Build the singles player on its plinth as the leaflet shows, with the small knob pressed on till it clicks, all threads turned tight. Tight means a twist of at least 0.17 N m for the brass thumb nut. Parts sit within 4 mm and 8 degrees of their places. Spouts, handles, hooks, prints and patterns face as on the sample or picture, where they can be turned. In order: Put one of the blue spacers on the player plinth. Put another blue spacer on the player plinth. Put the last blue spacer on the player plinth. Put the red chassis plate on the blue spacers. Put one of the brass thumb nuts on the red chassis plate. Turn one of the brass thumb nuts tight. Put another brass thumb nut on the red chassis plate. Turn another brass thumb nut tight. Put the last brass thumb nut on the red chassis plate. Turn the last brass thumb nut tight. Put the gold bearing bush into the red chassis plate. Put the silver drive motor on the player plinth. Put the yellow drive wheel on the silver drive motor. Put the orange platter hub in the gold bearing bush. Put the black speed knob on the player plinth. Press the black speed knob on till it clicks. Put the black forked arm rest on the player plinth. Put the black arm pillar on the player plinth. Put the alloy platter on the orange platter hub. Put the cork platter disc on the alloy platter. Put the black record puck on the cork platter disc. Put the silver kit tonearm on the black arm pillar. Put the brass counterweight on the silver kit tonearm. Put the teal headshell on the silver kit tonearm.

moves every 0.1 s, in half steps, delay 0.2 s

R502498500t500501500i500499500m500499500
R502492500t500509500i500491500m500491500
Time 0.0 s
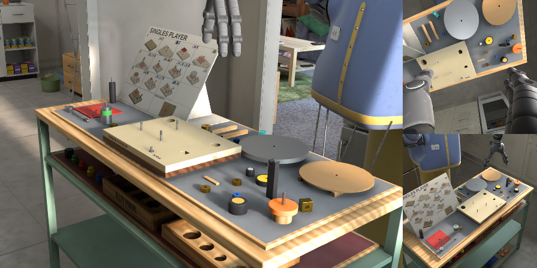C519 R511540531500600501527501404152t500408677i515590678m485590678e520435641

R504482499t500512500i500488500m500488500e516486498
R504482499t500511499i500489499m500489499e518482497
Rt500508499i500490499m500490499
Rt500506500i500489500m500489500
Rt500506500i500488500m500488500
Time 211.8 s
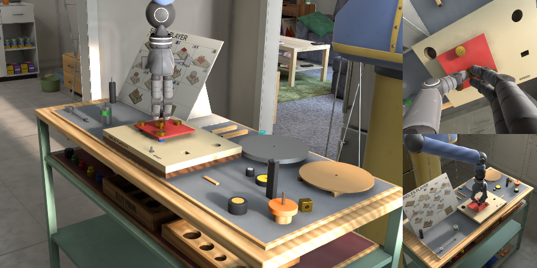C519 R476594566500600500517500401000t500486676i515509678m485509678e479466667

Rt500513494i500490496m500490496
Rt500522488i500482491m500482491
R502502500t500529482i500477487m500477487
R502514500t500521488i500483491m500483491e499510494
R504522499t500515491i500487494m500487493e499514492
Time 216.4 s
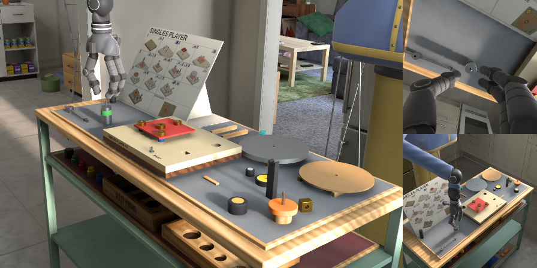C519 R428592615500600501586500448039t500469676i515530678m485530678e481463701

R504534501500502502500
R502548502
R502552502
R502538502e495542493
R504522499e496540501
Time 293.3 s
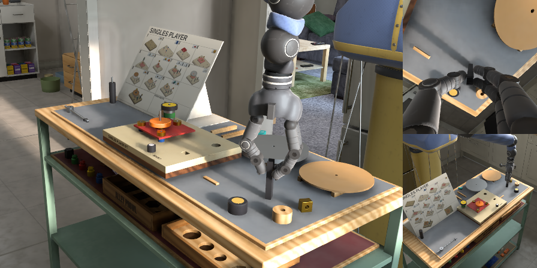C519 R542600492500600501595500469012t500482677i515516678m485517678e513466585

Rt500518492i500485494m500485494
Rt500516493i500487495m500487495
Rt500514494m500488495
Rt500513495i500488496m500489496
Rt500512495i500489496m500490496
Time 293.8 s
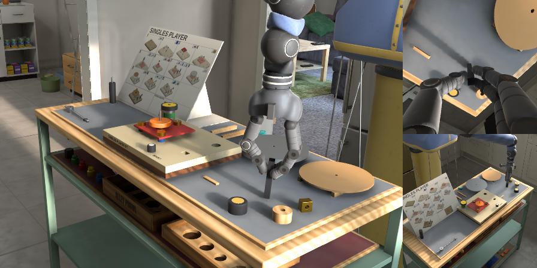C519 R542600492500600501595500469006t500486675i515513678m485514677e513466585

Ri500490496
Rt500511496m500491497
Rt500510496i500491496m500492497
hold
Rt500509496i500492497m500493497
hold
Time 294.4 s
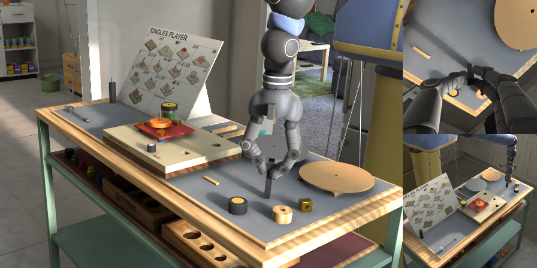C519 R542600492500600501595500469006t500485676i515513678m485514678e513466585

R500492502i500493497
R497484507500496500500
R486476514500490500500e492480513
R464472532500478500500e484466527
R448470544500470500500t500510496i500491497m500492497
R441472550500466498500
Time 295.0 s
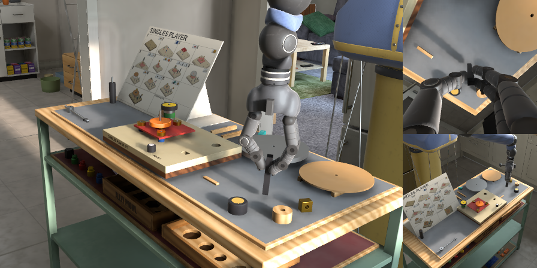C519 R540598493500600500596500472006t500485676i515514678m485514677e512463587

R439476552502464498500
R439476550502464500500
R441478550500464500500e478468544
R443476549500466500500
R441476550500466502500
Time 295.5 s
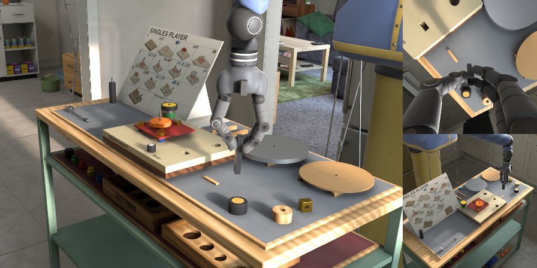C519 R523591507500600501600500504006t500485676i515514678m485514677e504453601

R441476550500466502500t500509497i500492497
R439478552502466500500
R439480550502464500500e474500553
R445486547500468500500e473508551
R455496539500474500500t500508497i500493497m500494498e480510540
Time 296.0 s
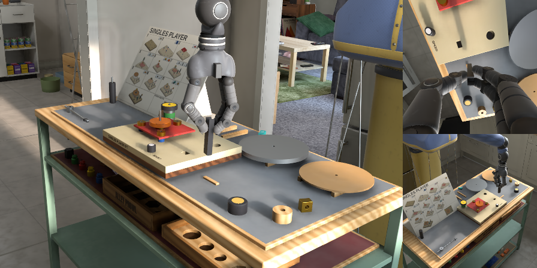C519 R506585520500600501593500536006t500485676i515514678m485514677e498444615

R472504527500482502500t500507497e482522527
R488514512502490502500e485534510
R498514502i500494497e490532502
Rm500494498e496520499
hold
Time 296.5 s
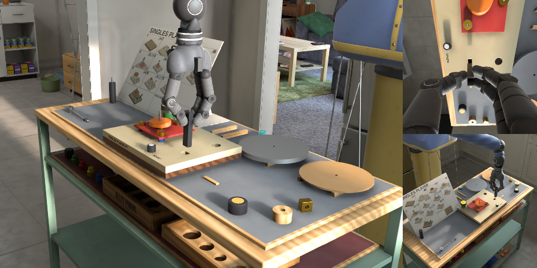C519 R495586529500600501583499556007t500485676i515514678m485514678e492448625

Rt500508497i500493498
Ri500492497m500493497
hold
hold
hold
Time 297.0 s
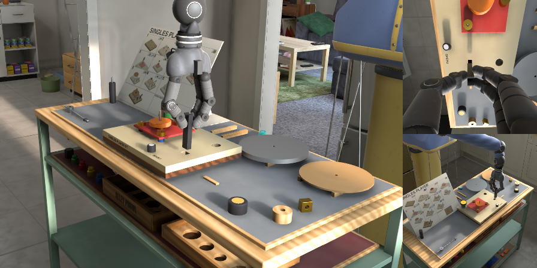C519 R495587529500600501583499555007t500485676i515514678m485514678e492449626

R499504504498500498500
R495510509497502494500
R496512511
R497512507499502496500
R500512502
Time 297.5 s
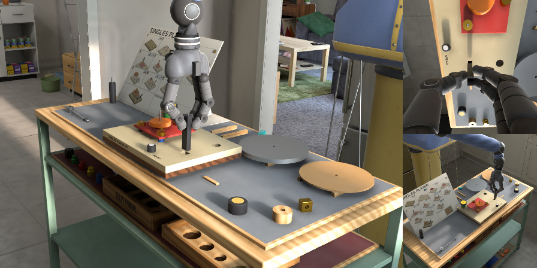C519 R495588530502600500583498555006t500485676i515514678m485514678e491451628

R504510499
hold
R504504501
Rt500509496m500493497
hold
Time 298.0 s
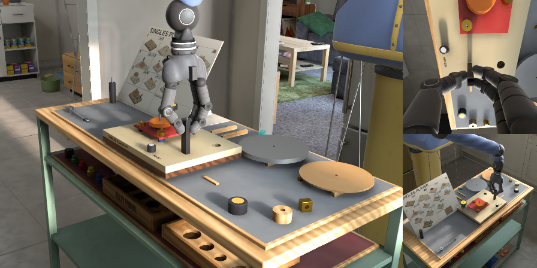C519 R494591531504600500584497554006t500485676i515514677m485514677e490453628

Rm500492497
R504500499t500510496i500491497
Rt500511496m500491497
hold
Rt500514494i500488496m500488496
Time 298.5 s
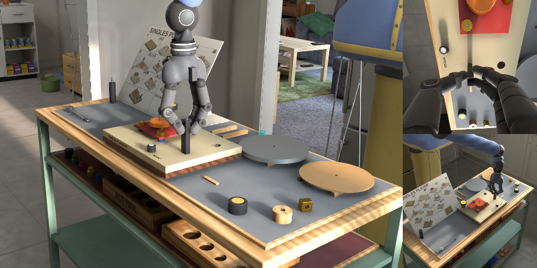C519 R494592531504600500584497554006t500485676i515513677m485514677e490454628

Rt500524488i500480491m500481491
Rt500529484i500476489m500477489
Ri500476488m500476488
Rt500529484
R504502501i500475488
Rm500477489
R504506499
R504508499
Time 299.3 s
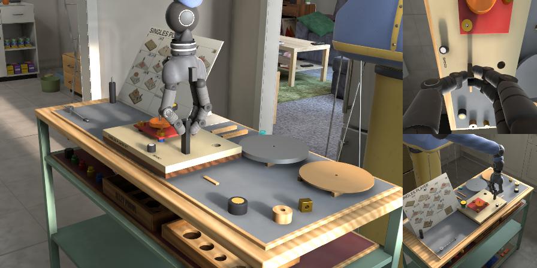C519 R494592531504600500584497554004t500486675i515513677m485513677e490454628

R504508499
R502508502
hold
hold
R504506499
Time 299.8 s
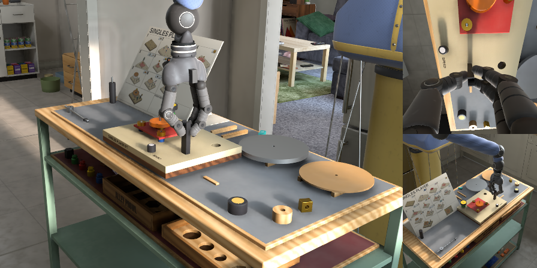C519 R494593531504600500584497554004t500487675i515513677m485513677e490455628

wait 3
Rt500515493i500487495m500488495
Rt500501500i500499500m500499500
Rt500499500i500501500m500501500
Rt500498500i500503500m500502500
Rt500497500i500503500m500503500
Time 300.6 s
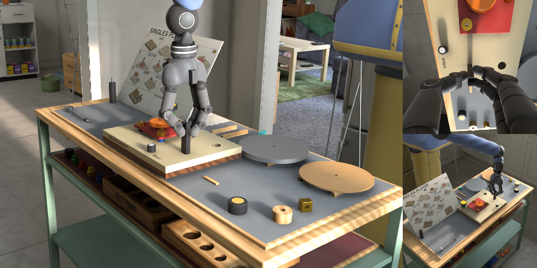C519 R494593531504600500584497554006t500485676i515514678m485513677e490455628

R502500502t500495500i500505500m500506500
Rt500494500i500505500m500507500
Rt500496501m500505501
hold
Rt500499501
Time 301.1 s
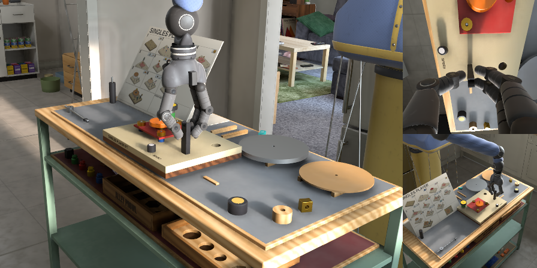C519 R494594531504600500584497554017t500480676i515519678m485519677e489455628

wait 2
R504486499500500502500
R504466499
R506448501501500504500e506470501
R511442504501500504500e507462505
R518454509
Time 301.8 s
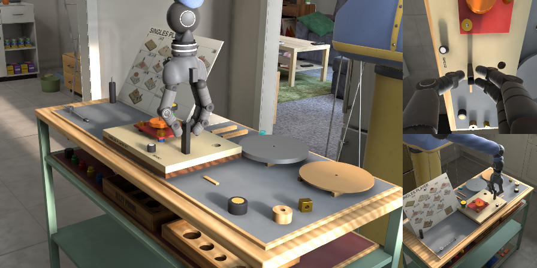C519 R494591531503600500584497554022t500477677i515521678m485522678e490453629

R529484516500500502500
R526506514
R515518508
R506524501
R504530499
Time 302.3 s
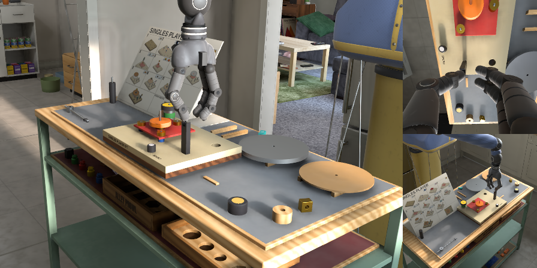C519 R498583534500600500584500554022t500477677i515521678m485522678e490447631

R502534500t500498501
R504534501t500496501
R507538505t500494503
R507536505t500493504
R507524505t500492505
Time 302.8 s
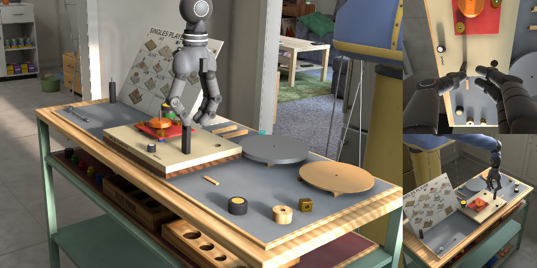C519 R498587533499600499584502554017t500482674i515521678m485522678e490450631

R507506505t500490506e503502493
R505488503t500489506
R505472503t500490505
R504468501
Rt500502499
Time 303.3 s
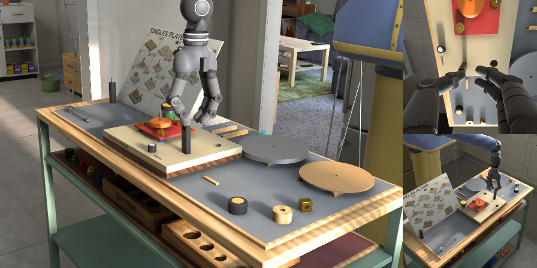C519 R499586534499600499584501554022t500477677i515521678m485522678e490448631

R506492501t500505498
Rt500505498
hold
Rt500502499
hold
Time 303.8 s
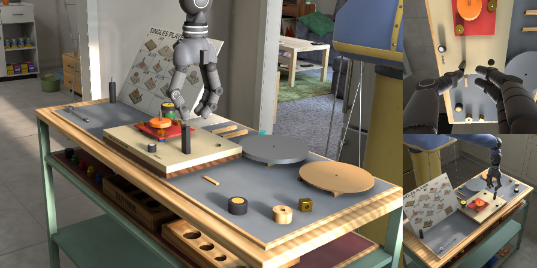C519 R499582534501600500584500554024t500475678i515521678m485522678e490446632

hold
R504508501
R506518501502500500500
R506522499
R504522497
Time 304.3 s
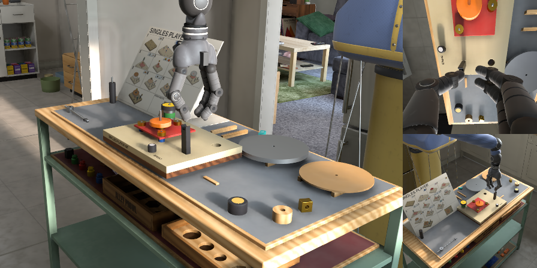C519 R499584534501600500584499554022t500477677i515521678m485522678e490447632

R502522500
R504528501
R504536501t500495502
R505544503t500493504
R507544503t500491505
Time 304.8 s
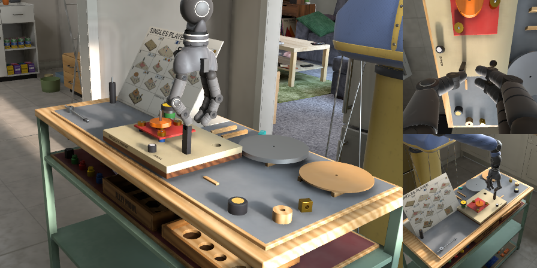C519 R499587534499600500584501554017t500482673i515521678m485522678e490449630

R507538505t500488507
R509518505t500486508e501510492
R509498505t500484509e502496498
R507480505t500485508
R505470503t500487506
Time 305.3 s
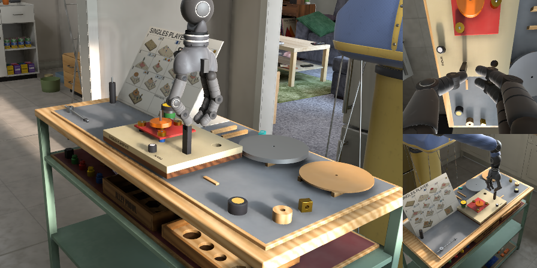C519 R499587534499600499584501554018t500482674i515521678m485522678e490450630

R504472501
Rt500505498
Rt500509496
Rt500508496
hold
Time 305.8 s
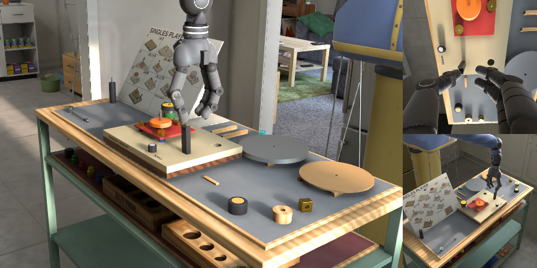C519 R499582534501600501584499554028t500471680i515521678m485522678e490446631

hold
hold
hold
R504506499
R504516499
R504520499
